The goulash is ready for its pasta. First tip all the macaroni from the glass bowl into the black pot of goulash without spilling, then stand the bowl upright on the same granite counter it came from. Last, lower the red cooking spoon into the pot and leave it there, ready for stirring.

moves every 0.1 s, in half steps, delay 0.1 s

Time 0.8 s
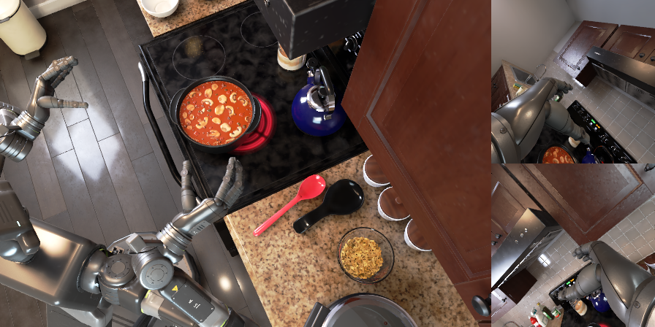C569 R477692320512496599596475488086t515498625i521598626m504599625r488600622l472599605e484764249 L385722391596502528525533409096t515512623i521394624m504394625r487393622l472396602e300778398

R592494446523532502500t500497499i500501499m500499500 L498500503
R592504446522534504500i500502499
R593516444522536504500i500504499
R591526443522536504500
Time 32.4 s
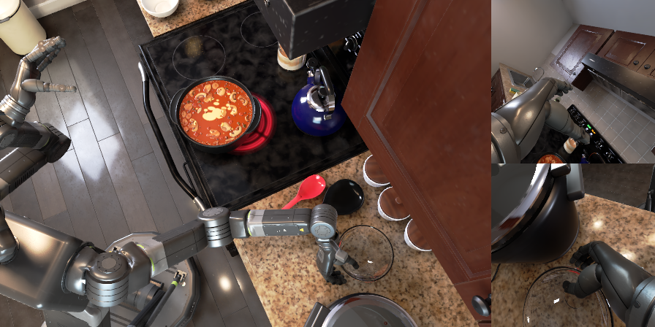C569 R559815284575563480439553440041t515519624i521575625m504575625r488576622l473578609e464793315 L385704391596502528525533409096t515512623i521394624m504394625r487393622l472396602e336786379

R489426492498490499500
R482434497497486500500
R478446506495482504500
R469468519490476507500
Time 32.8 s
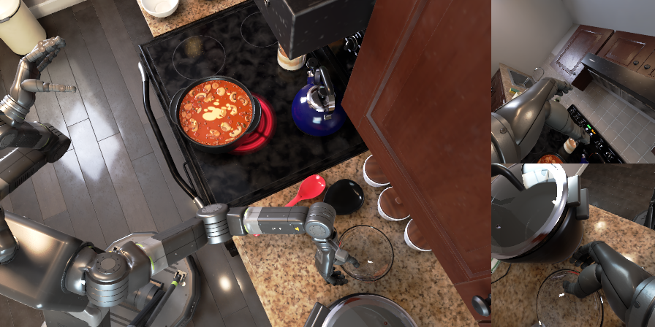C569 R556803284576564486445551434041t515519624i521575625m504575625r488576622l473578609e463791317 L385703391596502528525533409096t515512623i521394624m504394625r487393622l472396602e336786379

R462484529486470509500
R454496536483466510500
R453502537483466510500
R453504540483464510500
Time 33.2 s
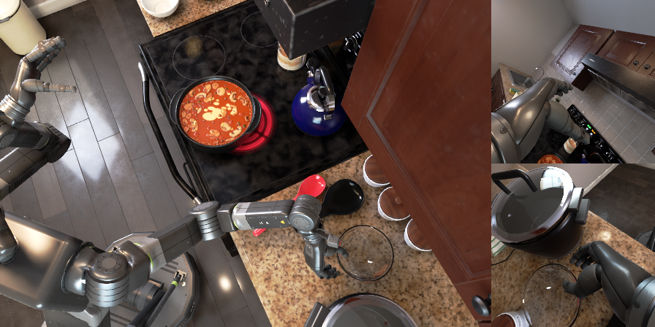C569 R549801291573568495458540418041t515519624i521575625m504575625r488576622l473578609e456798320 L385704391596502528525533409096t515512623i521394624m504394625r487393622l472396602e336786379

R453506540482464511500
R453504540482464511500
R453504540482464511500
R455504541483464510500
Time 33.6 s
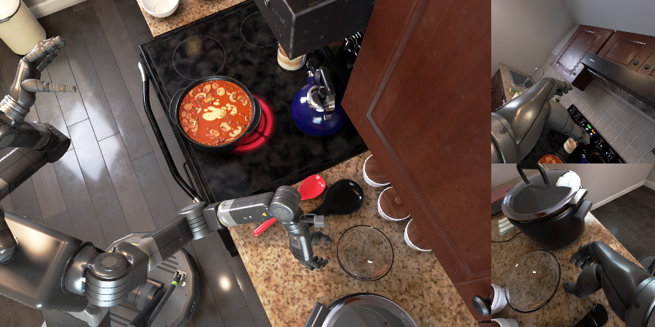C569 R540803300568573505478526406041t515519624i521575625m504575625r488576622l473578609e447805321 L385703391596502528525533409096t515512623i521394624m504394625r487393622l472396602e336786379

R455506541483464510500
R456510540482464511500
R456516540482464511500
R458524541482464511500
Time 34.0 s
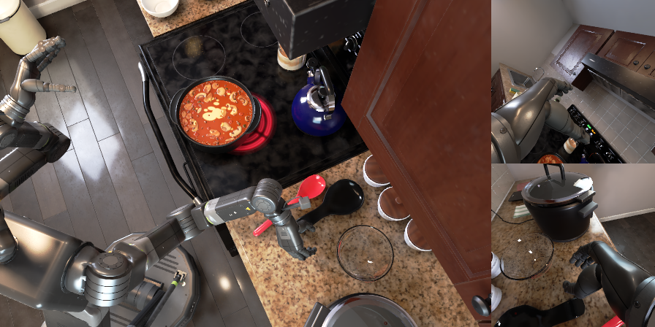C569 R531806309560579511500514401041t515519624i521575625m504575625r488576622l473578609e438810321 L385703391596502528525533409096t515512623i521394624m504394625r487393622l472396602e336786379

R458528541483464510500e457534481
R459530539483464510500
R457530538483464510500
R459530539482464511500
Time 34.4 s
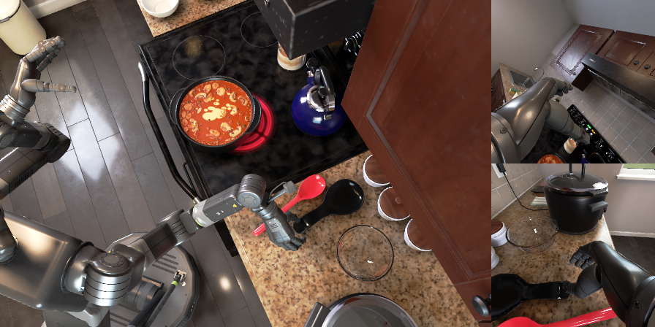C569 R523812317551585515524502403041t515519624i521575625m504575625r488576622l473578609e429816318 L385703391596502528525533409096t515512623i521394624m504394625r487393622l472396602e337786379

R459530539482462511500
R459528539482462511500
R460526538483464510500e477522471
R464524536486468509500e491522461
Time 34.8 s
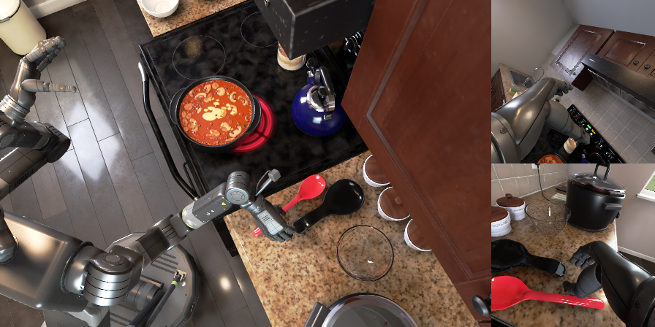C569 R515819325540590515548494413041t515519624i521575625m504575625r488576622l473578609e422821314 L385703391596502528525533409096t515512623i521394624m504394625r487393622l472396602e337786379

R469522529487472508500e495518466
R477514521491480506500e493510482
R484508515495486504500
hold
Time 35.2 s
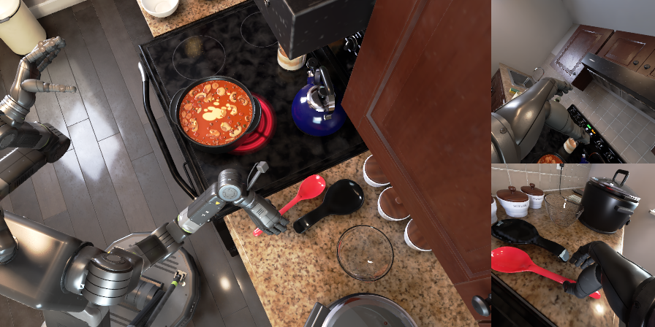C569 R510822330533593514561490421041t515519624i521575625m504575625r488576622l473578609e421823309 L385703391596502528525533409096t515512623i521394624m504394625r487393622l472396602e337786379

R496498502499498502500
hold
R498498499
hold
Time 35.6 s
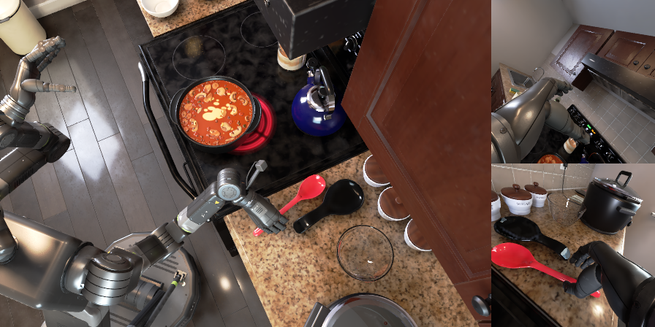C569 R510823331532594514562490422041t515519624i521575625m504575625r488576622l473578609e421823309 L385703391596502528525533409096t515512623i521394624m504394625r487393622l472396602e337786379

hold
hold
hold
hold
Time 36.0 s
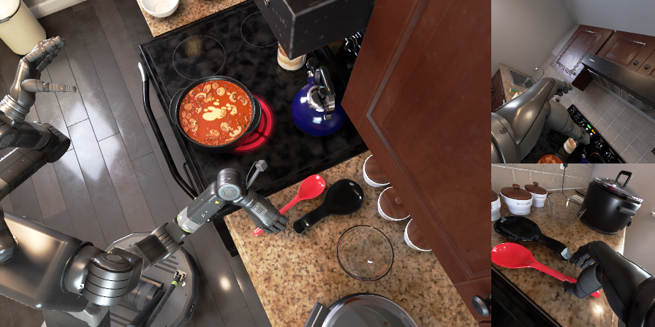C569 R510823331533594514562490422041t515519624i521575625m504575625r488576622l473578609e421823309 L385703391596502528525533409096t515512623i521394624m504394625r487393622l472396602e337786379

R497500500499500504500r500498500l500498500
R499506502499500509500t500506500i500497500m500499500
R502516504498500516500t500502500i500498500m500498500r500498500l500499500
R504524505497500520500t500506500i500496500l500499500
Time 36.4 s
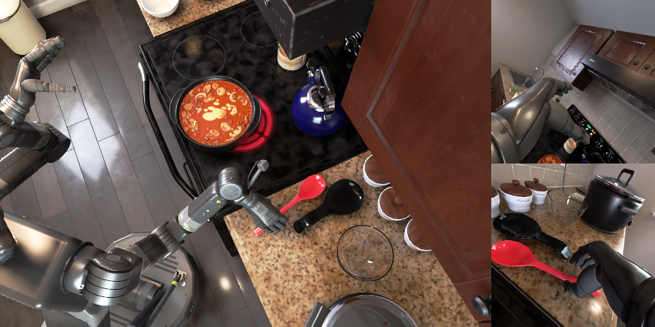C569 R510825331527595513562493422037t515522624i521573625m504575625r488574622l473576609e422822311 L385703391596502528525533409096t515512623i521394624m504394625r487393622l472396602e337786379

R502526504497502520500t501514497i500492498m500495499
R500526503498500516500t500498500i500501500m500499500
R500524500499500512500
R500522500500500507500i500505501
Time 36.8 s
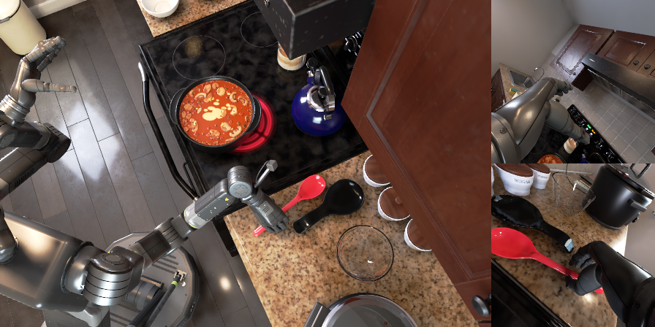C569 R510830332516598512563499422029t515527623i521570625m504572625r488574622l472576609e425821313 L385704391596502528525533409096t515512623i521394624m504394625r487393622l472396602e337786379

R498514499t500496501
R498508499499500502500
Rm500501501
hold
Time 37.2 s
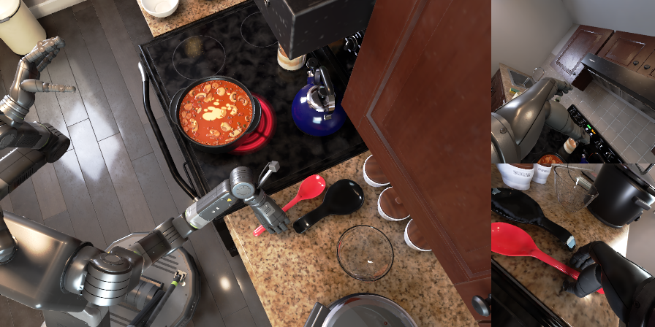C569 R510832332514598511562500422037t515520624i521573625m504572624r488573621l472576609e425820313 L384703391596502528525533409096t515512623i521394624m504394625r487393622l472396602e337786379

hold
Rm500502502
Rt500506500i500495500m500497501r500496500l500496500
R496502499
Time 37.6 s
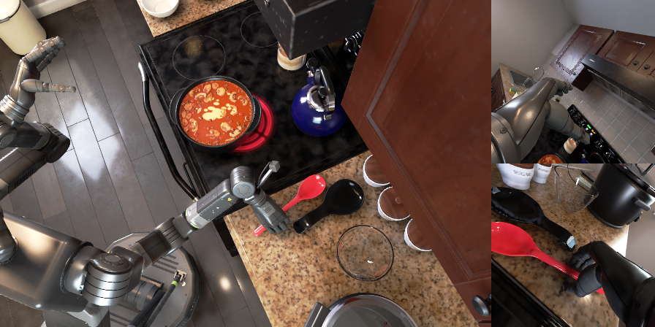C569 R510832332514598511562500422035t515521625i521572625m504572625r488573621l472575609e425820313 L384703391596502528525533409096t515512623i521394624m504394625r487393622l472396602e337786379

Ri500495500m500496501r500495500l500496500
Rt500505500i500495500m500496500r500495500l500495500
Rt500504500i500495500m500495500r500496500l500495500
Rt500505500i500495500r500495500l500495500
